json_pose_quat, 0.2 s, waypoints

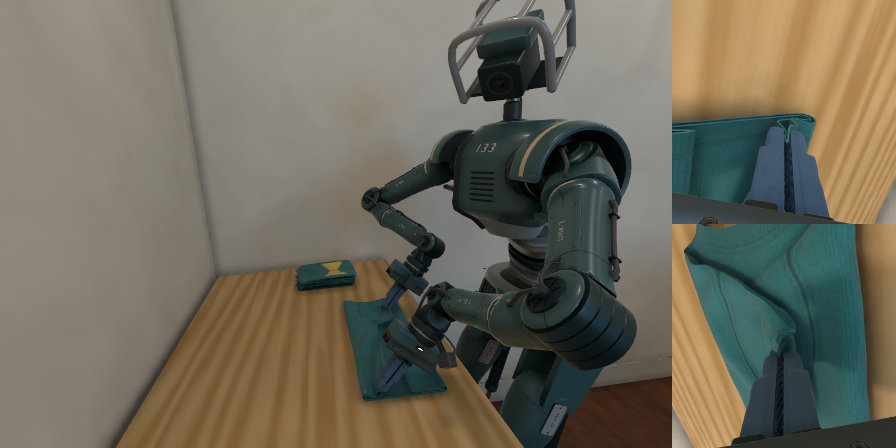R 305 -132 39, 63 1 -77, -77 1 -63, 3. L 389 182 29, 65 2 -76, 76 -1 65, 3. Base. Camera 506 787 510, -7 -97 -23, -99 9 -7
{"right": {"position": [0.305, -0.132, 0.039], "rotation": [0.243, -0.664, 0.668, -0.234], "gripper": 0.003}, "left": {"position": [0.389, 0.182, 0.029], "rotation": [0.235, 0.663, 0.665, 0.252], "gripper": 0.003}, "base": [0.000, 0.000, 0.000]}

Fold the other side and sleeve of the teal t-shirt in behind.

{"right": {"position": [0.304, -0.132, 0.037], "rotation": [0.243, -0.664, 0.666, -0.237], "gripper": 0.000}, "left": {"position": [0.389, 0.183, 0.028], "rotation": [0.237, 0.663, 0.663, 0.255], "gripper": 0.005}}
